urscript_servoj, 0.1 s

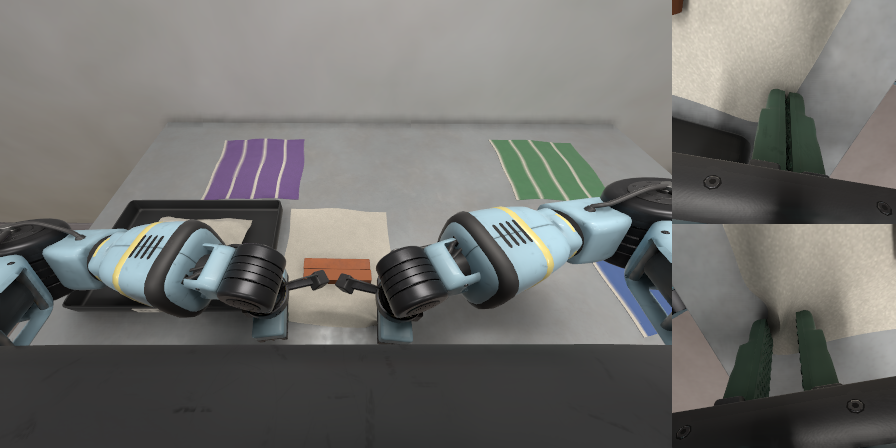R joints 102 30 -104 134 67 -84 22, 292 -95 813, -1 0 -100, 99 -10 -1, 19. L joints 90 34 -92 134 63 -93 16, 299 108 813, 1 1 -100, -99 -10 -1, 1. Torso joints 415. Base. Head 0 55. Camera 181 0 1311, 57 0 -82, 0 -100 0
servoj([1.7727, 0.5295, -1.8126, 2.3331, 1.1699, -1.4599, 0.3807]) # right
rq_move(210) # right
servoj([1.5696, 0.5960, -1.6078, 2.3400, 1.0961, -1.6300, 0.2717]) # left
rq_move(252) # left
set_torso([0.415])
set_base([0.000, 0.000, 0.0000])
set_head([-0.0013, 0.9600])

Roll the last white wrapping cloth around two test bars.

servoj([1.7713, 0.5345, -1.8154, 2.3225, 1.1639, -1.4537, 0.3668]) # right
rq_move(224) # right
servoj([1.5665, 0.5965, -1.6118, 2.3347, 1.0925, -1.6280, 0.2691]) # left
rq_move(255) # left
set_base([0.000, 0.000, -0.0001])
set_head([-0.0001, 0.9593])
